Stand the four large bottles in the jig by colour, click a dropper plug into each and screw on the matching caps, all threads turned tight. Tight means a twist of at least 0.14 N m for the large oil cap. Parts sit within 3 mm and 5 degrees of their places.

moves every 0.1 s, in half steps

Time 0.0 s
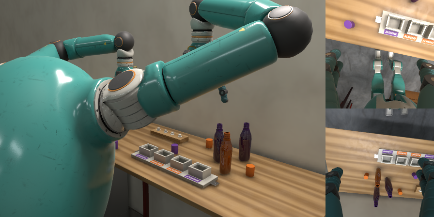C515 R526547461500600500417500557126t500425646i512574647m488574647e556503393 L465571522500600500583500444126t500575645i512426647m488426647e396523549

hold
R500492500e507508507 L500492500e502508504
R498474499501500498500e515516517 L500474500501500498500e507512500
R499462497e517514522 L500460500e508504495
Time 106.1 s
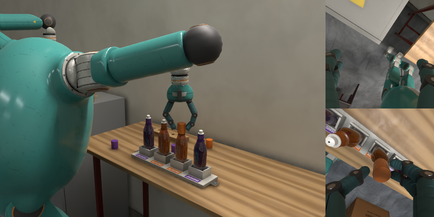C515 R514583498504600499600496501034t500474645i512525646m488525647e522510426 L365552611500600500597500475126t500575645i512426647m488426647e300498575

R501500498500400500500
R501500498500400500500
R501502498500398500500
R501500498500402500500t500504500i500496500m500496500
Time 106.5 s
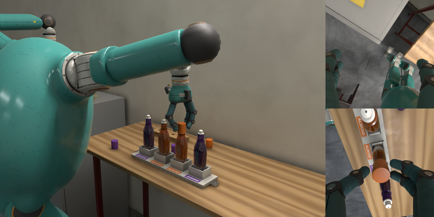C515 R514583498503600502573496568034t500474645i512525646m488525647e520509424 L365552611500600500597500475126t500575645i512426647m488426647e300498575

R501498498500420500500t500505500m500495500
R501500498500440500500t500505500i500496500m500495500
R501500498500466500500t500505500i500496500m500495500
Rt500505500i500496500m500495500
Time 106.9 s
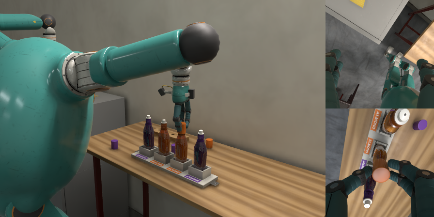C515 R515583498502600503535496593025t500479645i512521646m488520647e520509422 L365552611500600500597500475126t500575645i512426647m488426647e300498575

Rt500502500i500496500m500499500
R499500502500506500500t500499500i500496501
R499500502500526500500t500505498i500497499m500495498
R499502502500550500500t500514495i500492497m500488496
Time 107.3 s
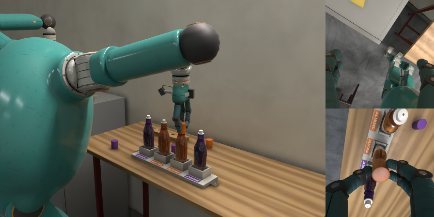C515 R515583498502600503542496591023t500479646i512518647m488519647e520509423 L365552611500600500597500475126t500575645i512426647m488426647e300498575

R499502502500580500500t500518493i500490496m500487496
R499502502500604500500
R499502502500616500500
R499502502500618500500t500515494
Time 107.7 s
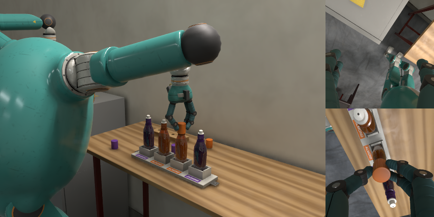C515 R514584498504600501591496542020t500482645i512518646m488519647e521510424 L365552611500600500597500475126t500575645i512426647m488426647e300498575

R501502503500618500500e506498513
R501502503500614500500
R501502503500604500500t500516494i500489496m500486495
R501502503502590501500t500518492i500488495m500484494
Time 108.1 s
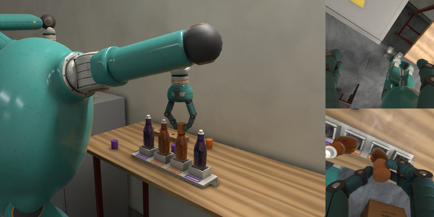C515 R514584498503600498593496462020t500482645i512517646m488519647e522510427 L365552611500600500597500475126t500575645i512426647m488426647e300498575

R500502500502568501500t500520491i500486494m500482493
R500502500500548500500t500521491m500481493
R500500500500528500500i500489496
hold
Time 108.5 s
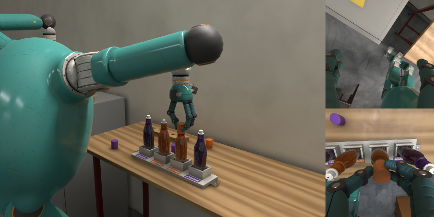C515 R515584499502600497572496431018t500482645i512516645m488519647e523510427 L365552611500600500597500475126t500575645i512426647m488426647e300498575

hold
Rt500515494i500492497m500485495
Rt500505498i500497499m500495499
R498498499t500499500i500501500m500501500
Rt500498500i500502500m500502500
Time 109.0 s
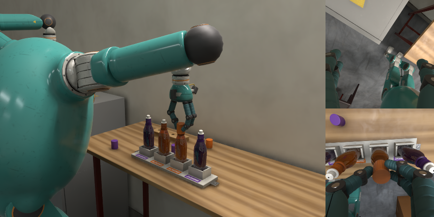C515 R514584499502600497572497431021t500481645i512516645m488521647e522510427 L365552611500600500597500475126t500575645i512426647m488426647e300498575

Rt500497500i500504500m500503500
Rt500496500i500505500m500503500
Rt500495500i500507500m500504499
Ri500505501m500502499
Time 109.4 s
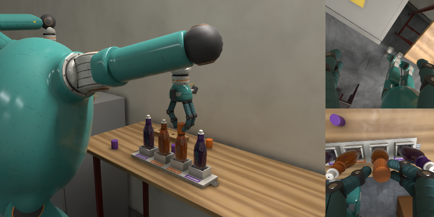C515 R514583499502600497572497430030t500476645i512522645m488525647e522510427 L365552611500600500597500475126t500575645i512426647m488426647e300498575

Rt500497500
R500496500i500502501
R500486500
R502474501500496500500t500494500i500507500m500506500
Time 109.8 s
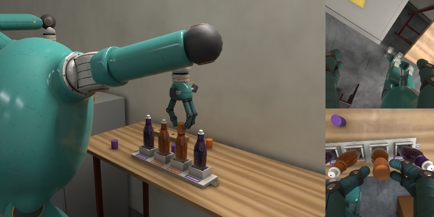C515 R514581499502600497572497431034t500474645i512525646m488525646e522510427 L365552611500600500597500475126t500575645i512426647m488426647e300498575

R506464509500486500500t500494500
R514466523500466500500
R527490543499436502500e516496538
R540518561501410503500
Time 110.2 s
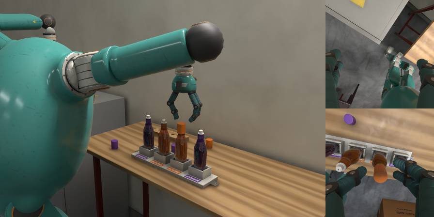C515 R519577505502600498591497459046t500468645i512531646m488531646e524509431 L365552611500600500597500475126t500575645i512426647m488426647e300498575

R544534568502398501500
R544538568502394501500
R544540568502394501500
R544540568501394503500e518522568
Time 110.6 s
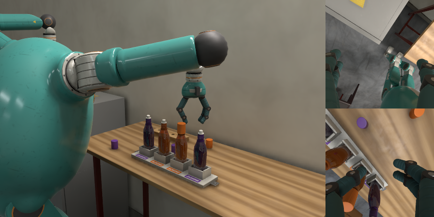C515 R528586520501600500594499535046t500468645i512531646m488531646e529514444 L365552611500600500597500475126t500575645i512426647m488426647e300498575

R544540568499394502500
R546540569500394500500
R544542568500394500500
R544540568503394499500
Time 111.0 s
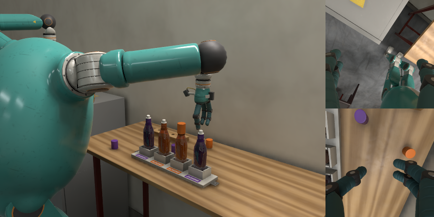C515 R538594535499600500542501591046t500468645i512531646m488531646e532520460 L365552611500600500597500475126t500575645i512426647m488426647e300498575

R544542568503394499500e500532571
R544542566501396498500
R538540560501406498500
R531538548501424498500
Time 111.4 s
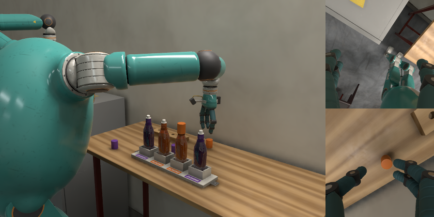C515 R547603548499600500473500596046t500468645i512531646m488531646e531528475 L365552611500600500597500475126t500575645i512426647m488426647e300499575

R520530532501450498500
R511522516501472498500
hold
R502502501
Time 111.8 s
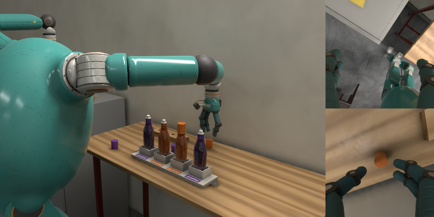C515 R549607551500600500456500590046t500468645i512531646m488531646e530532481 L365552611500600500597500475126t500575645i512426647m488426647e300499575

hold
hold
R500512500
R498526499
R498542499
